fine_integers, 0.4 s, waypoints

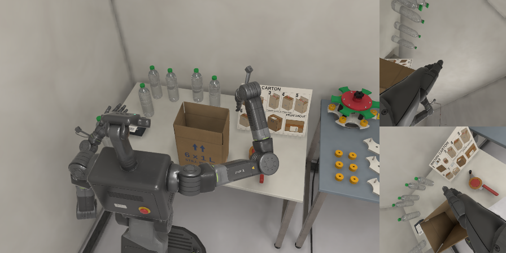R 485 -285 1259, 27 88 -39, 51 -47 -72, 30, tips 56 104 74, 27 144 96, 4 153 102, -17 145 98, -40 122 85. L 345 255 1219, 11 -48 87, -92 27 27, 29, tips 56 -104 74, 26 -141 100, 4 -154 102, -18 -145 97, -40 -123 85. Base. Camera -611 -429 2228, 66 20 -73, 21 -97 -7
48488,-28521,125883,-19900,-3772,-6290,2952,5580,10408,7412,2684,14390,9641,422,15331,10188,-1737,14476,9754,-3989,12220,8506,34456,25470,121908,5094,-2022,11951,2869,5572,-10367,7432,2611,-14094,10026,445,-15377,10174,-1806,-14544,9692,-4038,-12305,8497,0,0,0

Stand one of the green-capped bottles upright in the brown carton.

48622,-28876,125748,-19871,-3759,-6275,2917,5568,10437,7421,2684,14377,9656,429,15317,10203,-1765,14408,9817,-3996,12221,8502,34570,25154,121971,5115,-2014,11947,2845,5498,-10365,7428,2633,-14326,9709,447,-15366,10186,-1808,-14533,9704,-3964,-12263,8542,4654,-6247,2033
